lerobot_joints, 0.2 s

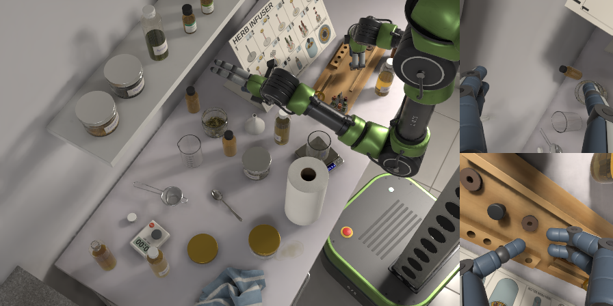R joints -21 -3 85 -37 -64 -111, 462 -137 48, -1 0 -100, -80 60 0, 26, tips 0 -22 129, 12 20 130, -12 21 130. L joints 22 -10 122 21 -84 4, 550 334 305, 92 14 -36, -27 -43 -86, 126, tips 0 75 145, 12 -74 147, -12 -74 147. Torso joints 751. Base. Camera -200 951 1588, 39 -30 -87, -68 -74 -5
{"right_j1.pos": -21.2, "right_j2.pos": -3.4, "right_j3.pos": 85.4, "right_j4.pos": -37.3, "right_j5.pos": -63.8, "right_j6.pos": -110.7, "right_grip.pos": 20, "right_thumb_x.pos": 0.0, "right_thumb_y.pos": -22.0, "right_thumb_z.pos": 129.3, "right_index_x.pos": 11.5, "right_index_y.pos": 20.4, "right_index_z.pos": 130.3, "right_middle_x.pos": -11.5, "right_middle_y.pos": 21.0, "right_middle_z.pos": 130.3, "left_j1.pos": 21.8, "left_j2.pos": -10.4, "left_j3.pos": 121.6, "left_j4.pos": 21.1, "left_j5.pos": -83.8, "left_j6.pos": 3.5, "left_grip.pos": 100, "left_thumb_x.pos": 0.0, "left_thumb_y.pos": 75.2, "left_thumb_z.pos": 145.4, "left_index_x.pos": 11.5, "left_index_y.pos": -74.1, "left_index_z.pos": 146.5, "left_middle_x.pos": -11.5, "left_middle_y.pos": -74.1, "left_middle_z.pos": 146.5, "t1.pos": 751.1, "forward.pos": 0.0, "left.pos": 0.0, "turn_left.pos": 0.0}

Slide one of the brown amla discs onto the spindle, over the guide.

{"right_j1.pos": -19.7, "right_j2.pos": -2.5, "right_j3.pos": 82.8, "right_j4.pos": -38.1, "right_j5.pos": -63.2, "right_j6.pos": -108.0, "right_grip.pos": 20, "right_thumb_x.pos": 0.0, "right_thumb_y.pos": -21.4, "right_thumb_z.pos": 129.6, "right_index_x.pos": 11.5, "right_index_y.pos": 20.3, "right_index_z.pos": 130.4, "right_middle_x.pos": -11.5, "right_middle_y.pos": 20.9, "right_middle_z.pos": 130.4, "left_j1.pos": 21.8, "left_j2.pos": -10.4, "left_j3.pos": 121.6, "left_j4.pos": 21.1, "left_j5.pos": -83.8, "left_j6.pos": 3.5, "left_grip.pos": 100, "left_thumb_x.pos": 0.0, "left_thumb_y.pos": 75.2, "left_thumb_z.pos": 145.4, "left_index_x.pos": 11.5, "left_index_y.pos": -74.1, "left_index_z.pos": 146.5, "left_middle_x.pos": -11.5, "left_middle_y.pos": -74.1, "left_middle_z.pos": 146.5, "t1.pos": 751.1, "forward.pos": 0.0, "left.pos": -0.1, "turn_left.pos": 0.0}
